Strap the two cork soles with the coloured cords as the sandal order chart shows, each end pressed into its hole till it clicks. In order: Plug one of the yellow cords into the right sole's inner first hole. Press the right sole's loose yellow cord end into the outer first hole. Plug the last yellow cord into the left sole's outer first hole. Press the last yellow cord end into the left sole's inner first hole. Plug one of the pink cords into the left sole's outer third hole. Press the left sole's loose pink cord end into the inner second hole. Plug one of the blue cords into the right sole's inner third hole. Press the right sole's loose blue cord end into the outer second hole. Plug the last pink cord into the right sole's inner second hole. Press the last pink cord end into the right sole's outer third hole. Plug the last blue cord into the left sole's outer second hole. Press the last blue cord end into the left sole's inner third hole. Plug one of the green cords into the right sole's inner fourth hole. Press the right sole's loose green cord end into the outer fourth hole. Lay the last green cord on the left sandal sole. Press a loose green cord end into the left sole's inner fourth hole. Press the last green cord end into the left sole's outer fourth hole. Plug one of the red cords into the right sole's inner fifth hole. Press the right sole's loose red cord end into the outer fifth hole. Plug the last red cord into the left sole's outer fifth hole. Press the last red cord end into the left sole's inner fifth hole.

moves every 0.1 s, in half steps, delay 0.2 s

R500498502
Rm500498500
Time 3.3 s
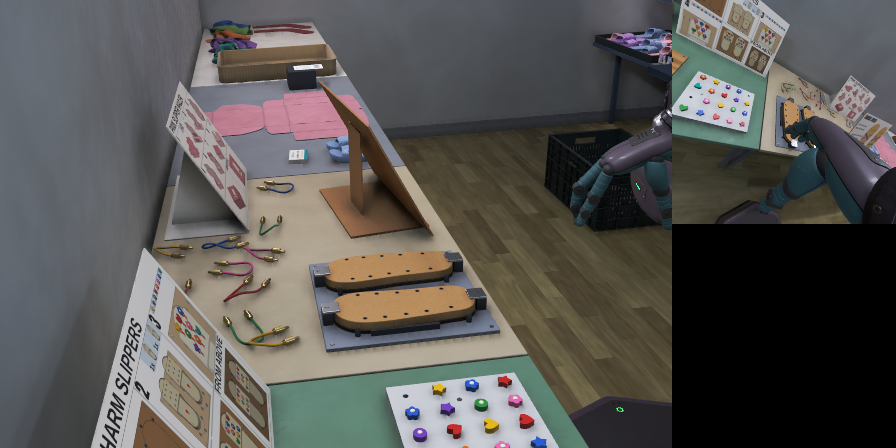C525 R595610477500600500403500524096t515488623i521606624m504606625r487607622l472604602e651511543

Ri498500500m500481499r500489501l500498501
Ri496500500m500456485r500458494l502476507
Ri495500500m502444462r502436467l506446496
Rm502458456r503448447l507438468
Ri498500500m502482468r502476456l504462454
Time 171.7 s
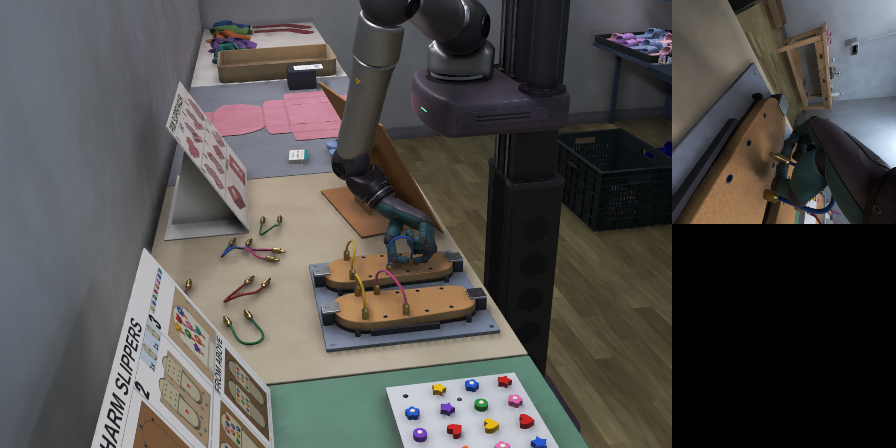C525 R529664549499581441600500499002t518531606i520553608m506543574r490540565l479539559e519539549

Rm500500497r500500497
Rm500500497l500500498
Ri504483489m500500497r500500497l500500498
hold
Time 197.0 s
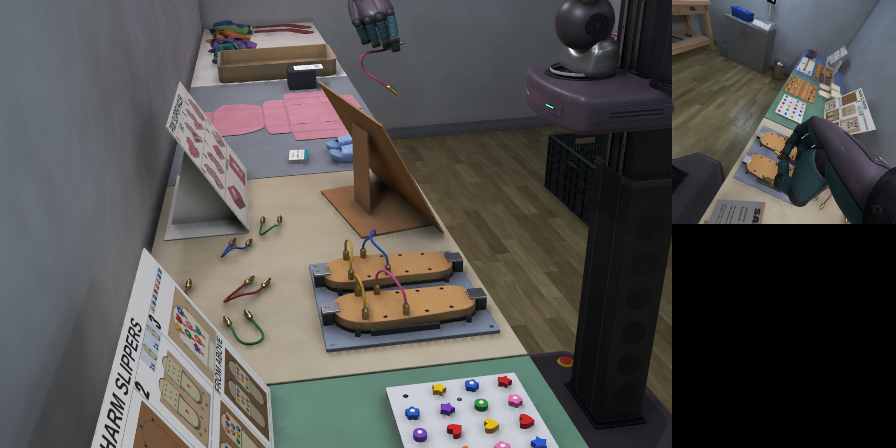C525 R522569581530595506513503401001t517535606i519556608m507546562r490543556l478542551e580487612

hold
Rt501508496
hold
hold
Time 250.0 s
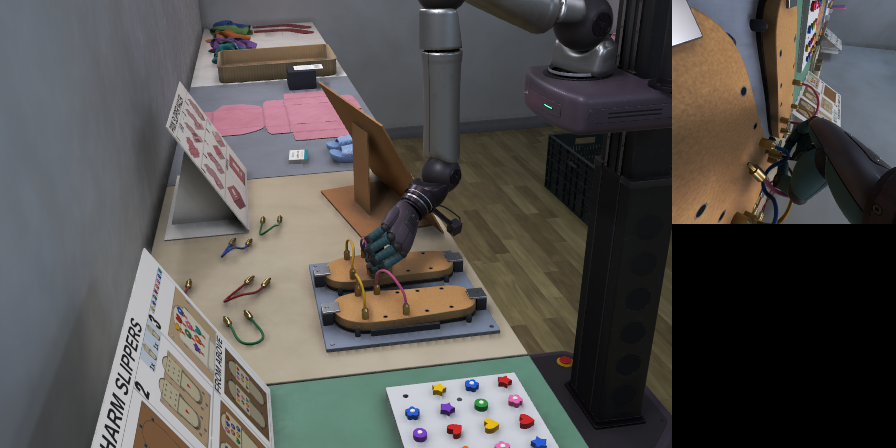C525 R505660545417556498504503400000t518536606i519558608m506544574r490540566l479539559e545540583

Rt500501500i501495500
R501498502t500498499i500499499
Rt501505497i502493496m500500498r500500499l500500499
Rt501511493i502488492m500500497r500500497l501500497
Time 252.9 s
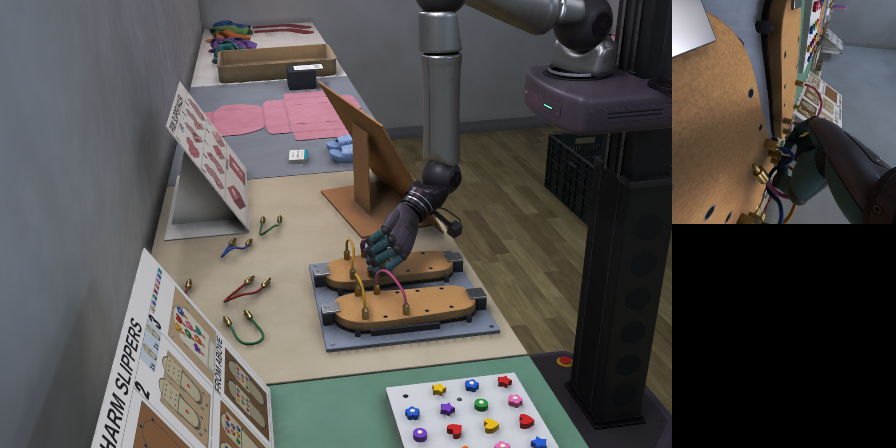C525 R506661546417556498504503400008t518530606i518565608m507542571r490541562l478540556e545541582

R549450538500494473500t500500499i500499500r500500502
R566444560500488457500r500500502
R578448573500486447500r500500502l501500501
R562464560500490457500
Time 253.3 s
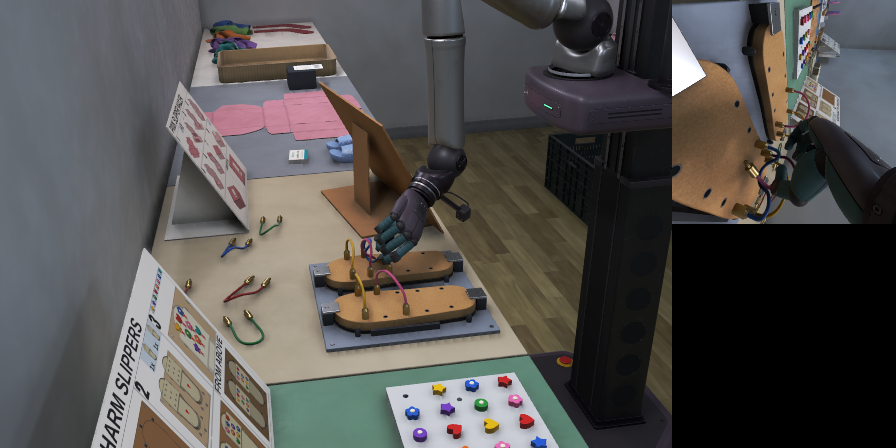C525 R513654550425566495508502400012t517528606i517567608m506543574r490541564l478540558e546530589

R537482535r500499501
R513496513500498490500r500499501l500499501
hold
hold
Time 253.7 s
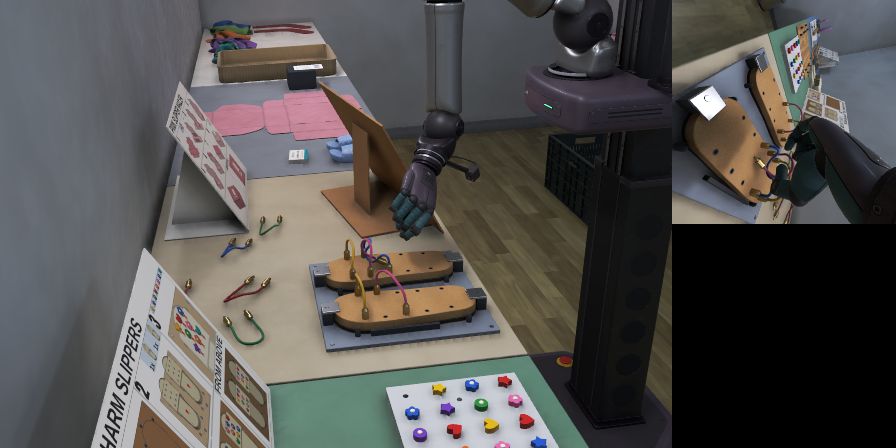C525 R522651557438578492513500401012t517528606i517566608m506543574r490540566l479539559e548521599

R501498502
R498504500500506500500
R490514498500514500500
R481524496499524498500
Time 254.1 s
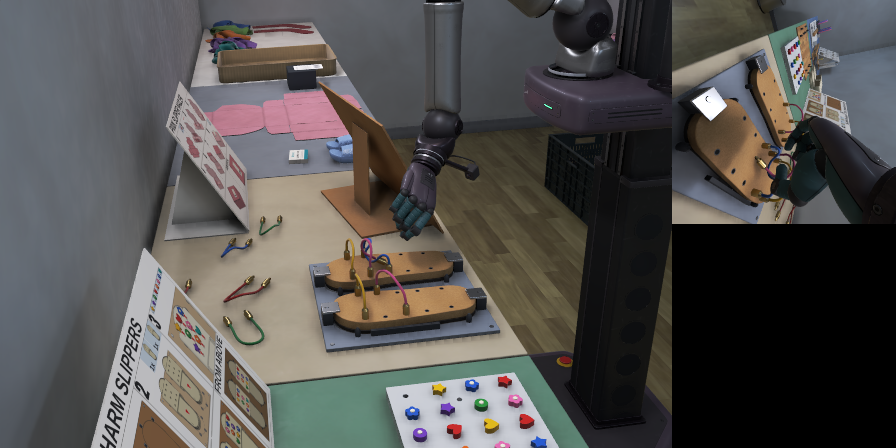C525 R521651557439579492513500401012t517528606i517566608m506543574r490540566l478539560e547520600

R477530495499530498500
R475532494499532498500
R477532495500532498500
R480526497500526498500
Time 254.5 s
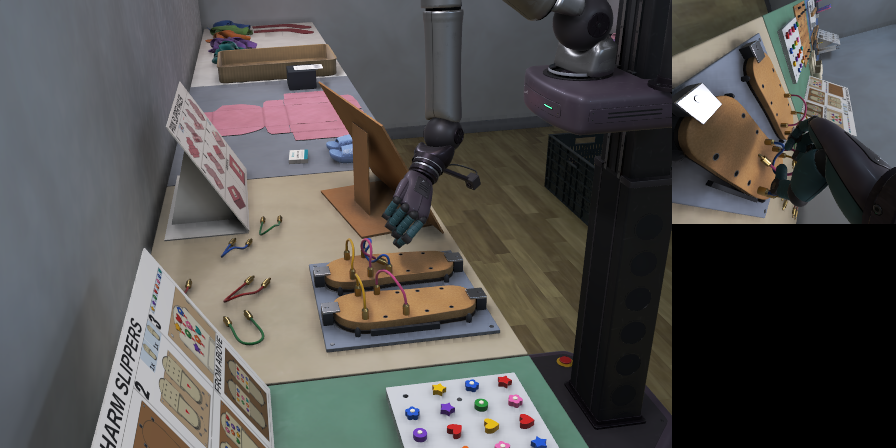C525 R518655557439580500499499400012t517528606i517566608m506543574r490540566l478539560e547524596

hold
hold
hold
hold
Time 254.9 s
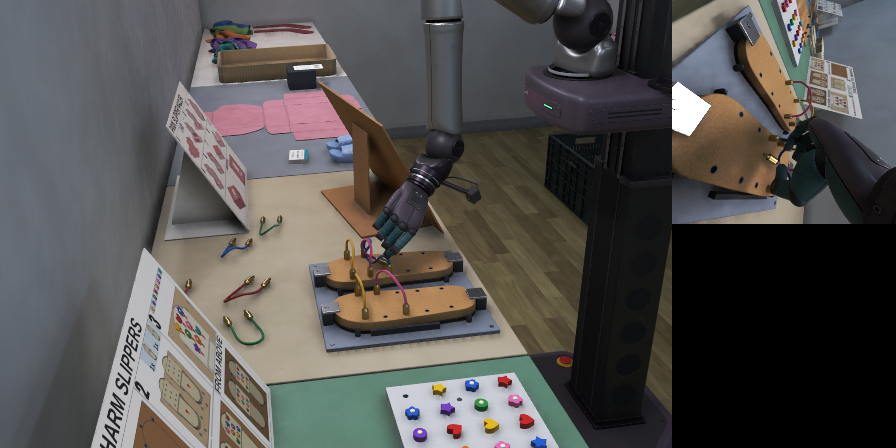C525 R515659556441580508486500401012t517528606i517566608m506543574r490540566l478539560e546528591

R494510501505502497500t500501500i500499500
R487520501510502494500t500504499i500496499m500500498r500500498l500501498
R485528503510500494500t500501500i500498500m500501500r500501500l500500499
R487528505t501504499i501496499m500500498r500500498l501500498
R490526508t500498501i500501501m500500502r500500501l501500501
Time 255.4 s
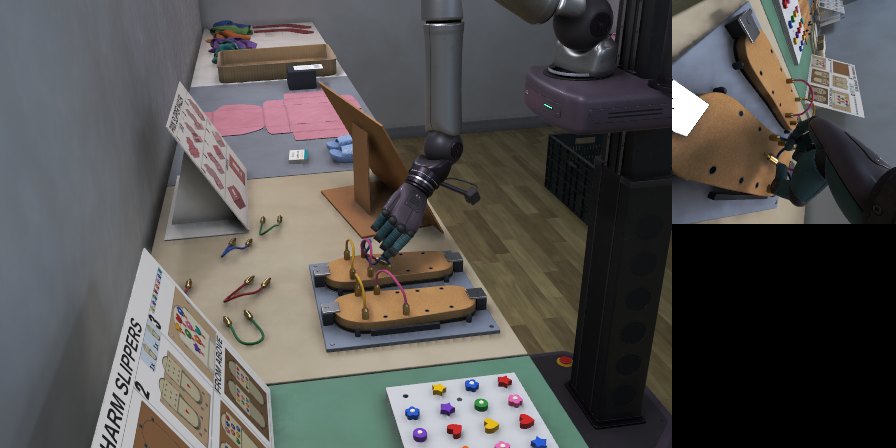C525 R514660556442581510485502401011t517529606i517566607m506543574r490540566l478539560e546529590

R490524508t500501500i500498500m500500501l501500500
R491522510t500503499i501496499m500500498r500500498l500501498
R494520509t500503501i500497502m500501501r500500501l500500501
R495518511504502499500t500503501i500498502
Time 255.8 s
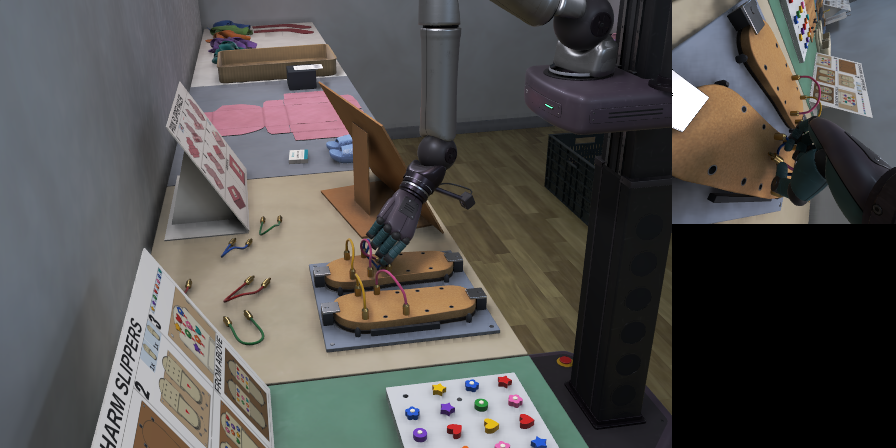C525 R512663556443581511486503401009t518530606i518565606m506543574r490540565l479539559e545531590

Rt500502501i499504503m500500502
Rt500502500
Rt500502500
Rt500502500
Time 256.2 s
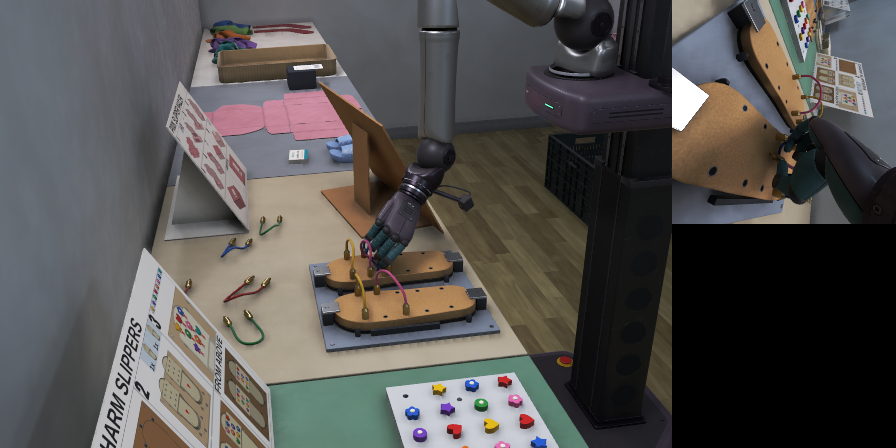C525 R512664555443582511486503401005t518534606i518564606m506544574r490540566l479539560e545532590

Rt500500499i500500501
Rt501505496i501494498m500500498r500500498l500500498
Rt500501500i500497502m500500501r500500499l500500499
Rm500500501r500500501l501500500
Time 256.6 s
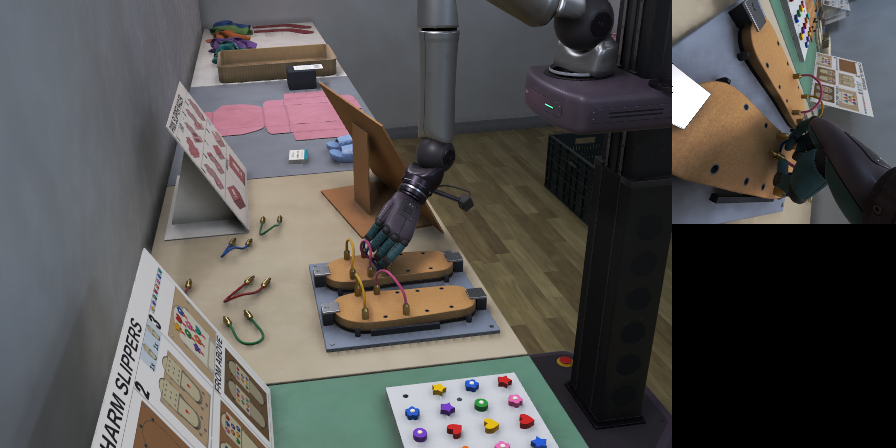C525 R512664556443582511486503401004t518536606i518566606m506543574r490540566l479539560e544532590

Ri499504503r500500501l500500501
hold
Rt499501500i499504502
Rt500502500
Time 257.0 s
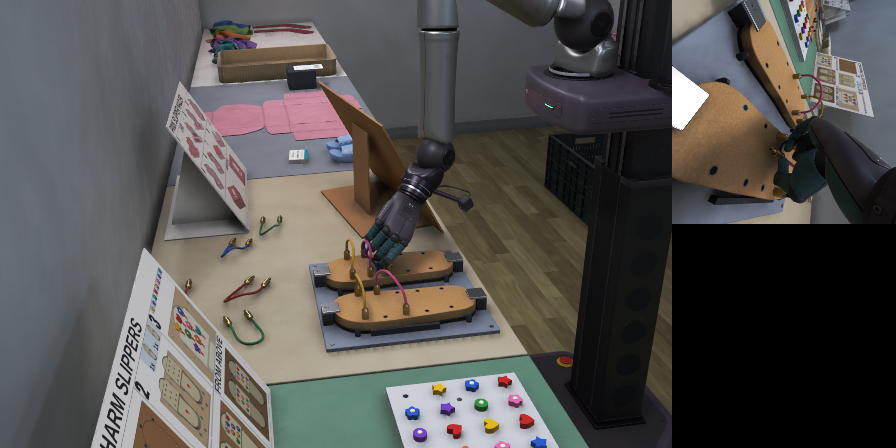C525 R512664556443582511486503401001t518537606i518564606m506543574r490540566l479539559e544532590

R496512507i499503502
hold
hold
Rt500499500
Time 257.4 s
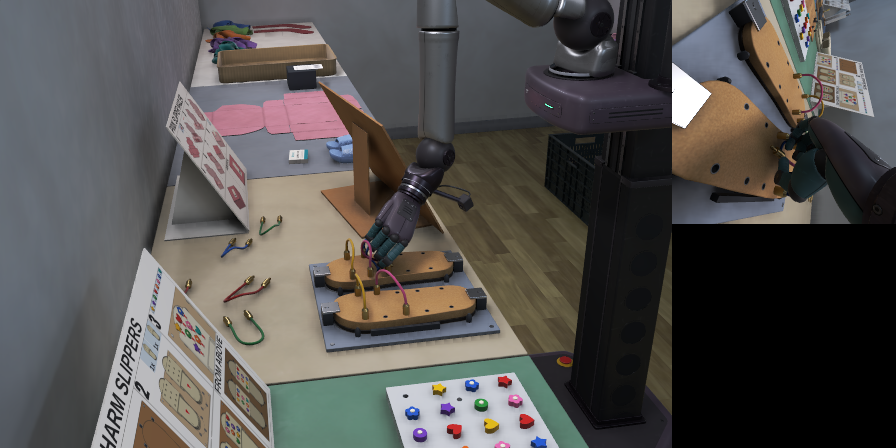C525 R512664556443582511486503401001t518539606i518566605m506543574r490540566l478539560e544532590

hold
Rt500500498i500498501m500500499r500500499l501500499
Rt501507495i501492499m500500497r500500497l501500497
Rt502512491i502487496
Rt502511493m500500497r500500497l501500497
Rt501506497i501493499m500500497r500500497l501500497
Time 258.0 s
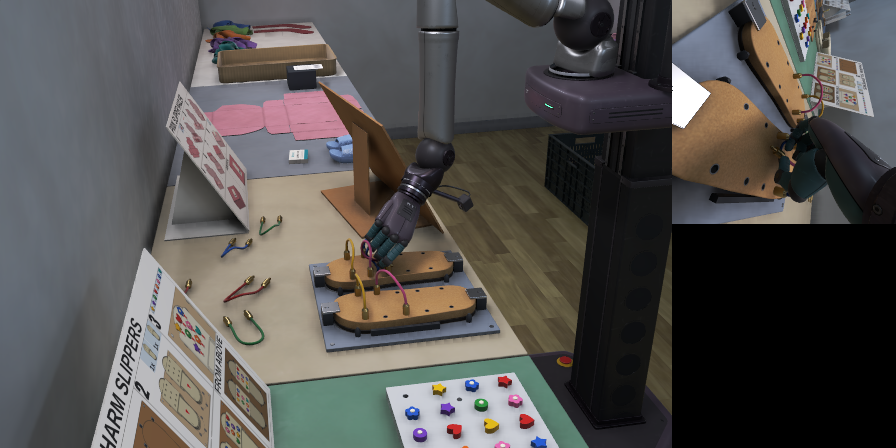C525 R511664555443582511486503401000t518544602i519561603m506543572r490540564l479539557e544532590

Rt501504499i501494500m500500497r500500497
Rt501505498i501493499m500500497r500500497l500500498
Rt499496506i499506505m500500505r500500505l499500505
Rt499497506
